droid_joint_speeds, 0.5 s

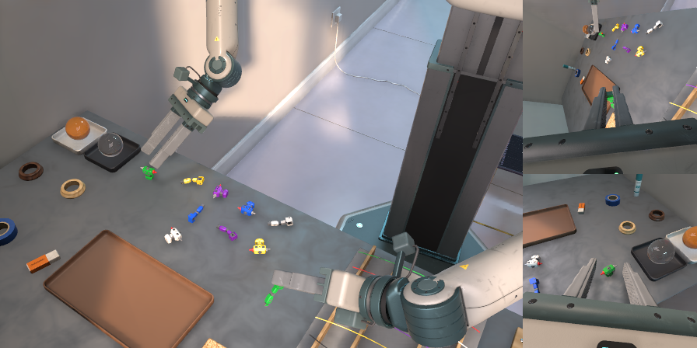R joints -40 64 -12 107 -29 -44 -59, 370 -639 792, 67 -41 -62, -60 -79 -13, 54. L joints 45 0 -51 54 -89 65 -133, 612 -204 886, -18 -84 -50, -50 52 -69, 13. Torso joints 844. Camera 1048 -44 1583, -65 -30 -70, -42 91 0

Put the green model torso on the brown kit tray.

[0.70, -0.17, -0.09, 0.02, 1.11, -0.98, -0.23, 0.58, 0.00, 0.00, 0.00, 0.00, 0.00, 0.00, 0.00, 1.00, 0.000]
